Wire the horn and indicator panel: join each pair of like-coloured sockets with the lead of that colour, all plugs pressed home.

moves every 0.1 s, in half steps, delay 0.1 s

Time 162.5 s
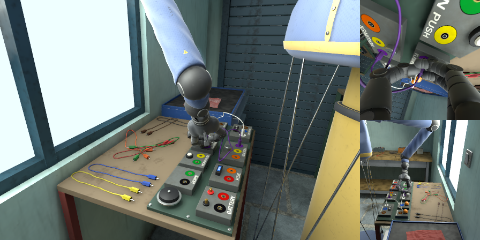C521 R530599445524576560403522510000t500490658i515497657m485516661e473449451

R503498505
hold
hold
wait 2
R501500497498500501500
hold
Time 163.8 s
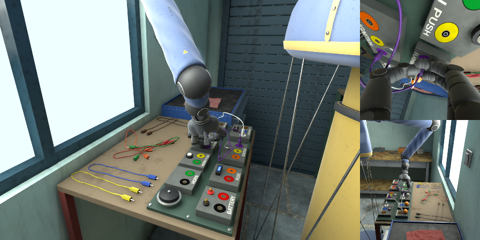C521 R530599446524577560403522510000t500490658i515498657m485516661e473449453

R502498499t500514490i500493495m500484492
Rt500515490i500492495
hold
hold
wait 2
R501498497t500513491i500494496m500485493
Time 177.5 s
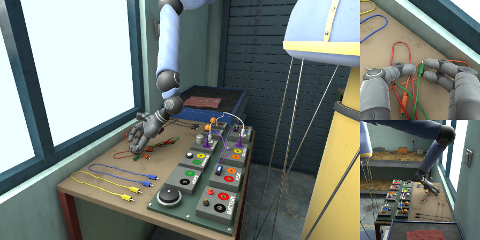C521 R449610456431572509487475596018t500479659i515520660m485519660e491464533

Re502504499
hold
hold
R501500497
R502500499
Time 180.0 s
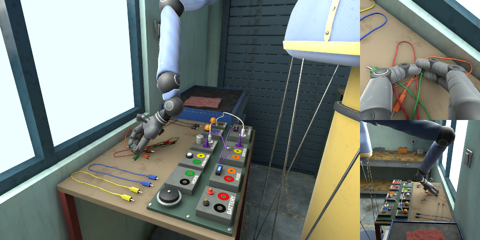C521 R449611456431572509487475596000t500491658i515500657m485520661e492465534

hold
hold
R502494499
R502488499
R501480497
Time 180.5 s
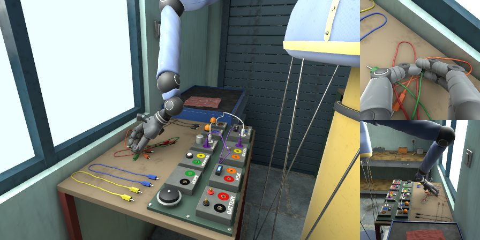C521 R449610456431572509487476596000t500492658i515500657m485520661e492465534

R503472497
R505468497
R509468496
R510470493
R508474494
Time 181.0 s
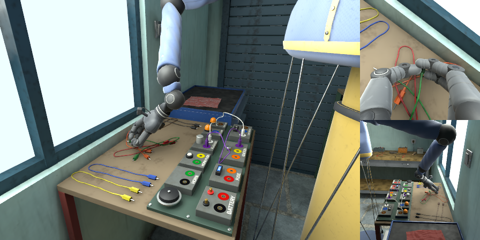C521 R450604456431572509487476596000t500492658i515500657m485520661e493462537

R505486497
R504494498
hold
hold
R503484497
R506466495e512496521
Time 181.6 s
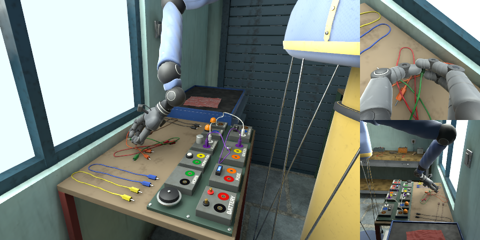C521 R451601455431572509487476596000t500492658i515500657m485520661e495462540

R520440486499496494500
R536422477500492485500
R548422467498484472500
R560436459499476459500
R569450453503470450500
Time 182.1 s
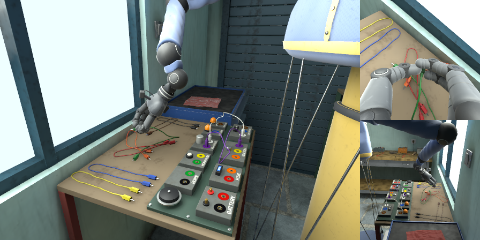C521 R460585450442582502475480595000t500492658i515500657m485520661e499456548

R570466452507466448500e473446475
R572478451509466447500e465452457
R572484451513466448500e456468434
R573492449519466450500e446480412
R571498449522466452500
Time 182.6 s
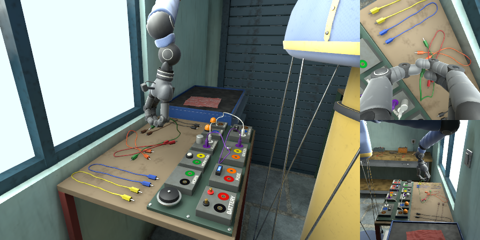C521 R478579438481598497443492582000t500492658i515500657m485520661e491446539

R570504450526468452500
R568508451530470455500
R562512454530472460500e458538356
R559516457531474462500
R556520463530476464500
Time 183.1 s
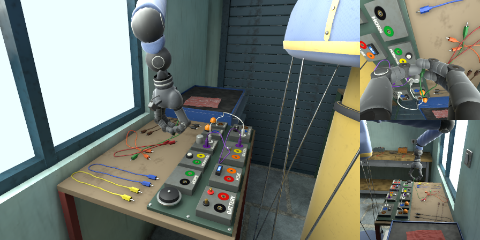C521 R498581426520596521420504560000t500492658i515500657m485520661e477449504

R548522467528480470500e482518352
R545524468526484475500e488502345
R543526469525484477500e497496345
R543538469519486480500e506504347
R540546473515490484500e514508364
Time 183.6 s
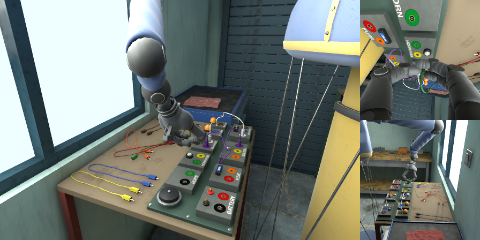C521 R513588417539577550412515546000t500492658i515500657m485520661e473454454

R524534485510496493500e512504413
R509516496e506496460
R501504502e501488484
R502500499e500486487
Re500492491
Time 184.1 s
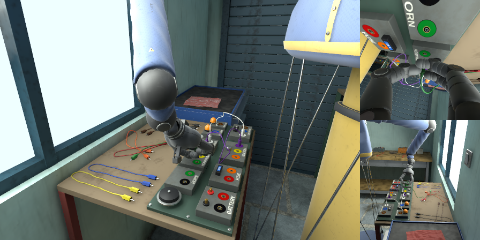C521 R517595414542572556412517544000t500492658i515500657m485520661e475453440

hold
R501498497
hold
hold
hold
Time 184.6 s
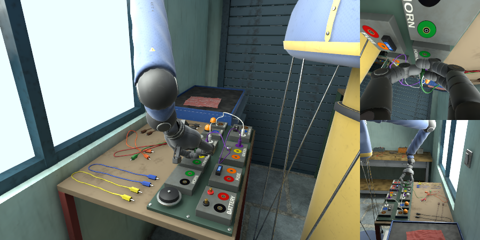C521 R517595414541572556412517544000t500492658i515500657m485520661e475452440

R503500497504502500500e504500480
R504506494512508501500e510498456
R502508495514510502500e512502450
R502508495e508508474
R504508498e504506494
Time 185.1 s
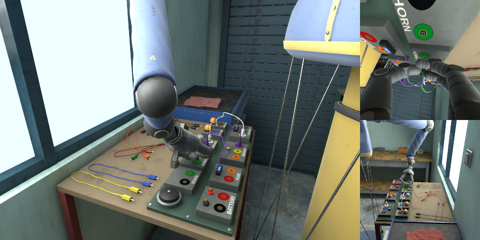C521 R517597414544568559414512550000t500492658i515500657m485520661e477452433

R503504501
R502502499
R502502499
R502502499
hold
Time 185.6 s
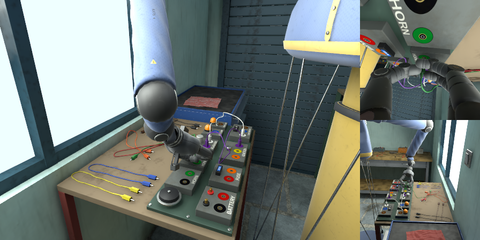C521 R517599414544568559414513550000t500492658i515500657m485520661e477453432

R501502497
hold
R502502499
R503506501
hold
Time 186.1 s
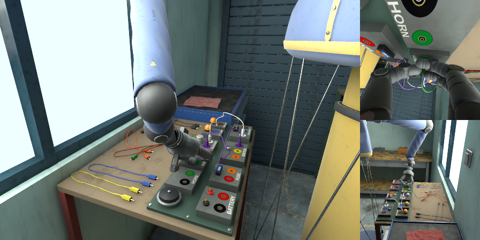C521 R517600414544568559414513550000t500492657i515500657m485520661e477454432

R502496499
hold
hold
hold
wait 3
R504500498
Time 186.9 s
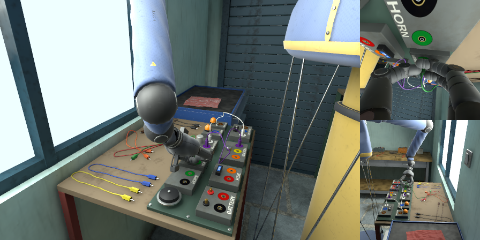C521 R517599414544568559414513550000t500492658i515500657m485520661e477454432

R504504498
R504506498
R504506498499502503500
R504506498497502503500
R503506501496500502500
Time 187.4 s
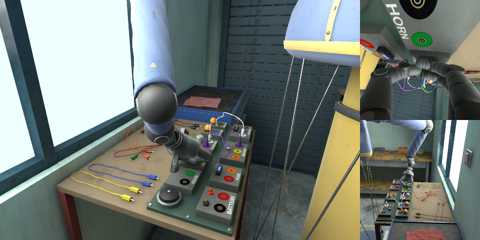C521 R517600413543569558414512550000t500492657i515500657m485520661e477455433

R502506499496500502500
R504506498495500504500
R504506498495500504500
R503506497495500504500
R504508498495500504500
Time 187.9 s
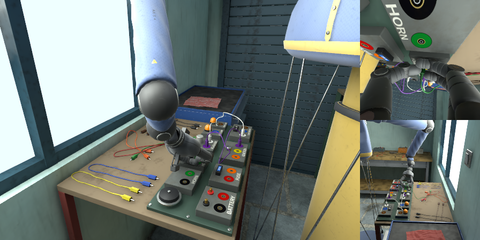C521 R517602413541573555414511550000t500492658i515500657m485520661e476454436

R502508499495500503500
hold
hold
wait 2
R502500499t500510493i500494496m500488495
R501498497t500500499i500499500m500499500
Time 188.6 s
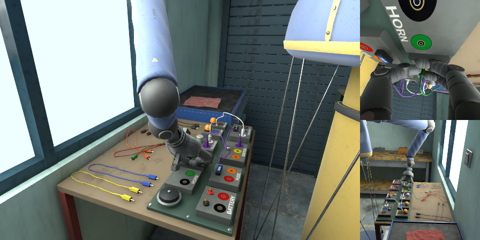C521 R517602413540574554414511549000t500492658i515499657m485520661e476454437

R503496497t500499500i500501500m500501500
R504494498t500498500i500503500m500504501
R503492501496498506500t500497499i500504499m500505500
R503490501488498512500t500491500i500512501m500508500
R503486505477500522500t500491500i500516501m500505499
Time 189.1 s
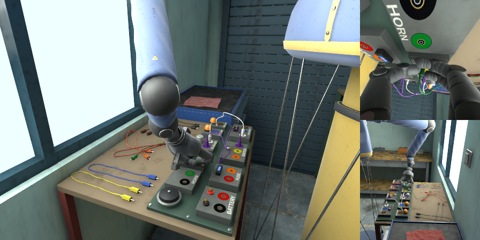C521 R517602414539576553413510549001t500489658i515502658m485522661e475452439

R502484510466500531500t500493501i500513502m500500499
R502480510459500539500i500508502m500496500
R505478511457502540500m500494500
R506480508460502536500m500495500e499500637
R505484506468500530500i500501500e509540639
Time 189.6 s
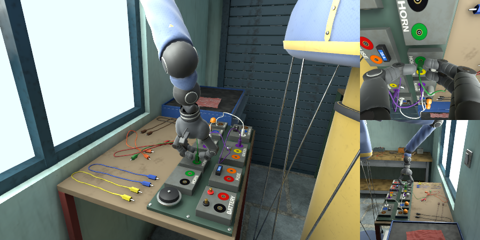C521 R516598415513596525412499547019t500479659i515518660m485523660e471441464

R503490503482500517500e510534588
Re504512533
hold
R503500497500500500500
hold
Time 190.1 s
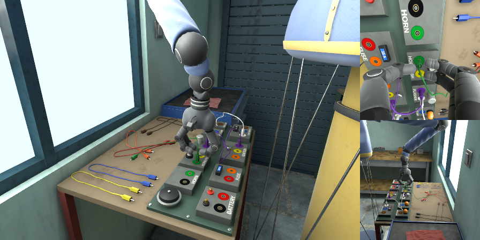C521 R516596416499599510412494548018t500479659i515519660m485520660e472446482

hold
hold
hold
R495498504e504508522
R491498509e507516539
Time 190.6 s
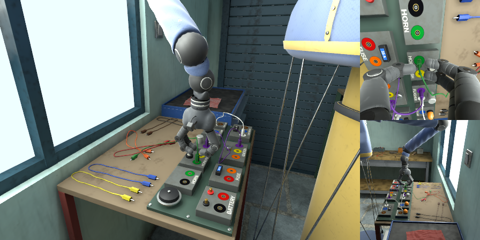C521 R516596416499600510412494548018t500479659i515519660m485520660e473446483

R493500508e508520536
R498502501499500503500e508526527
R501506497
R501508497
R501510497
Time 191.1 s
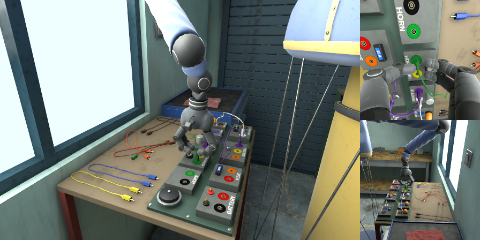C521 R514597418498600509412494548017t500480658i515519660m485520660e474451489

R502512499
R502512499t500497503
R502512499
R500512500t500495506
R500512500t500494507
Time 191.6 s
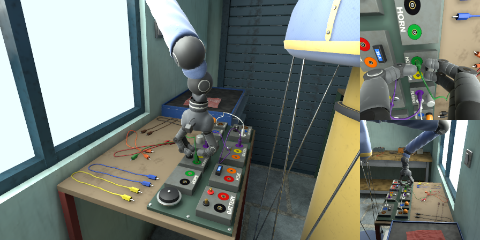C521 R515598417498600509412494548015t500482654i515519660m485520660e474452489

R500512500
Rt500493509
Rt500492509
Rt500491510
R500514500t500490511
R503516501
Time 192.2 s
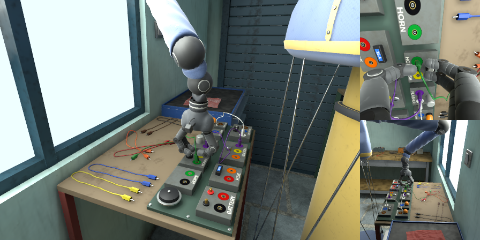C521 R515598417498600509412494548015t500482655i515519660m485520660e474452490

R503520501503502501500t500489511
R503522501t500489511
R502520499503500501500
Rt500488511
hold
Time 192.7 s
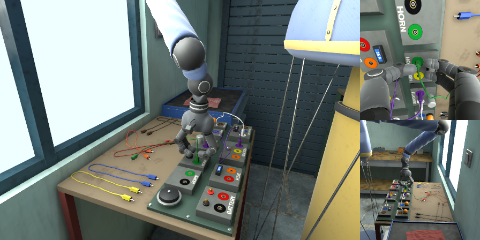C521 R515599417499600509413494548016t500481656i515519660m485520660e474453489

Rt500487512
Rt500486512
R501518502
R503508501t500485512
R505498497
R507500497
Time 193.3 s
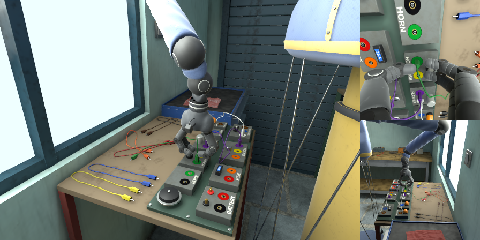C521 R515598417498600509413494548017t500480659i515519660m485520660e474453489

R508504498t500489506
Rt500507494
Rt500511491
R503496497t500506493i500504500m500503500
R505490496500500500500t500498496i500506500m500506500
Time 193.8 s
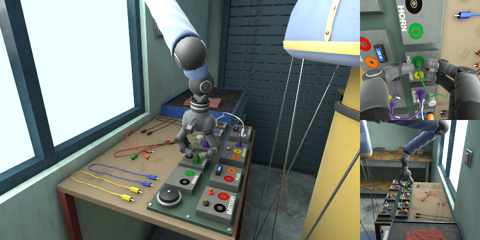C521 R516599417498599510413493548021t500476661i515519660m485520660e474453488

R506480493499500498500t500496499
R508468494
R506460493m500501500
R491454476498500501500
R472452454496500500500
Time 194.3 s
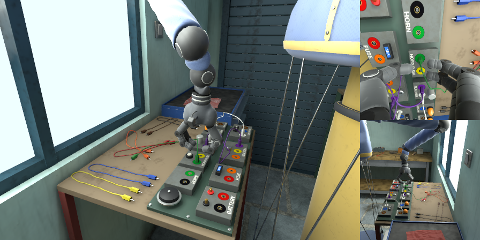C521 R516590414499600509413495548030t500473659i515525660m485526660e473447487

R461444443495500498500
R459436444495500498500
R467422452493500499500e499442503
R477416464493502499500e499436516
R478440499496520500500
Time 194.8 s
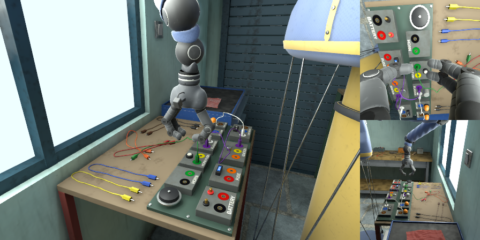C521 R506571401500600503413499549030t500473659i515525660m485526660e472432486

R472472530498542501500
R474490543498556501500
R475496542501564502500
R476500538503568501500
R478500534501568502500e514508553
